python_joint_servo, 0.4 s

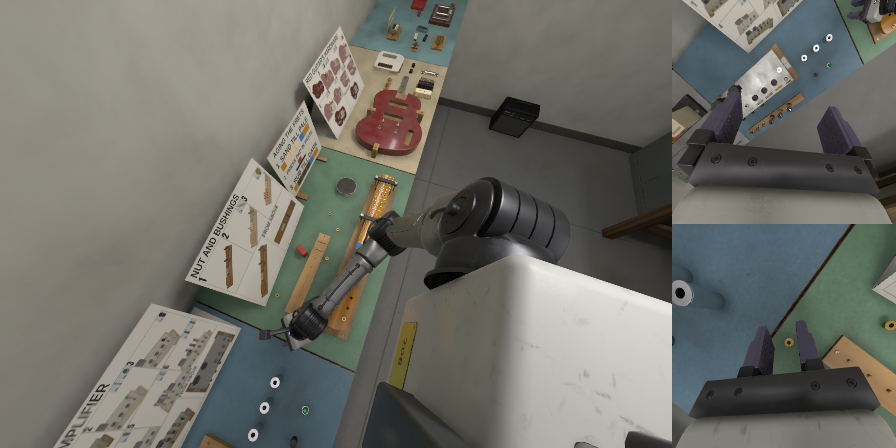R joints 12 22 -71 99 3 -52 -150, 323 13 57, 40 40 -83, 71 -71 0, 30. L joints 38 113 -31 144 -74 63 -9, 293 376 534, 25 -16 -95, -74 -67 -8, 94. Torso joints 693. Base. Head -69 66. Camera 182 -56 889, 15 -39 -91, -93 -36 0
right.servo_j([0.217, 0.384, -1.231, 1.721, 0.048, -0.900, -2.622])
right.gripper.move(0.030)
left.servo_j([0.657, 1.975, -0.537, 2.510, -1.291, 1.104, -0.150])
left.gripper.move(0.094)
torso.move(0.693)
base.move(0.000, 0.000, 0.000)
head.move(-1.199, 1.144)

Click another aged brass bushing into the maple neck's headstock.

right.servo_j([0.213, 0.371, -1.238, 1.651, 0.035, -0.841, -2.616])
right.gripper.move(0.024)
head.move(-1.197, 1.144)
